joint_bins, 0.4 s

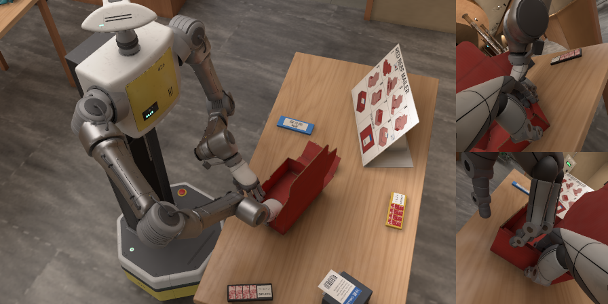R joints 69 35 -103 97 65 -20 4, 558 10 26, 1 0 -100, 13 99 0, 3, tips 17 38 134, 26 57 135, 7 59 135, -11 59 131. L joints 8 13 -55 121 -18 -83 45, 462 14 87, 13 -2 -99, -96 23 -13, 50, tips 13 -17 134, 25 -84 136, 6 -83 133, -11 -85 132. Torso joints 823. Base. Camera 1035 -786 1592, -39 49 -78, 82 57 -5

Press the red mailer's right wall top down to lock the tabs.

128 128 128 128 127 128 129 0 128 128 128 128 128 128 128 128 128 128 128 128 130 127 130 136 130 119 124 127 128 128 128 128 128 128 128 127 129 128 128 128 128 128 128 128
